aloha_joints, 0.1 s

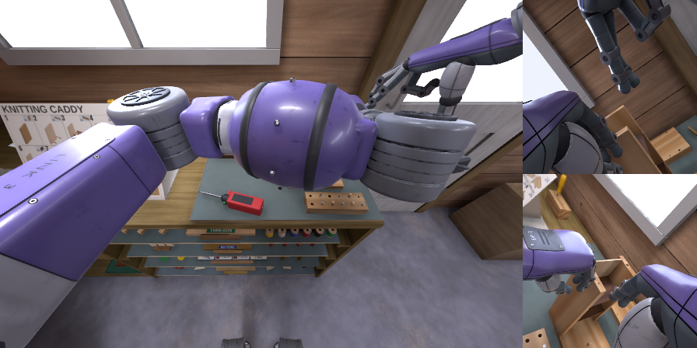R joints 88 66 -27 118 90 -92 12, 442 -249 335, 0 0 -100, 82 57 1, 96, tips 15 -13 123, 24 106 124, 6 106 125, -10 40 66. L joints 109 -5 -85 110 19 -115 93, 469 -149 274, 50 0 -87, -87 -1 -50, 6, tips 15 -36 124, 23 -57 125, 6 -58 126, -10 -40 66. Torso joints 441. Base. Head 0 49. Camera 160 0 502, 66 0 -75, 0 -100 0
[1.909, -0.081, -1.486, 1.911, 0.329, -2.003, 1.626, 0.06, 0.015, -0.036, 0.124, 0.023, -0.057, 0.125, 0.006, -0.058, 0.126, -0.010, -0.040, 0.066, 1.536, 1.151, -0.469, 2.063, 1.579, -1.609, 0.202, 1.00, 0.015, -0.013, 0.123, 0.024, 0.106, 0.124, 0.006, 0.106, 0.125, -0.010, 0.040, 0.066, 0.441, 0.000, 0.000, 0.000, 0.000, 0.855]

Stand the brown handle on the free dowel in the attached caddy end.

[1.909, -0.080, -1.486, 1.911, 0.328, -2.003, 1.626, 0.20, 0.015, -0.024, 0.126, 0.024, -0.072, 0.128, 0.007, -0.067, 0.127, -0.010, -0.039, 0.073, 1.537, 1.151, -0.469, 2.063, 1.579, -1.609, 0.202, 1.00, 0.015, -0.013, 0.123, 0.023, 0.106, 0.125, 0.007, 0.106, 0.125, -0.010, 0.040, 0.066, 0.441, 0.000, 0.000, 0.000, -0.002, 0.852]
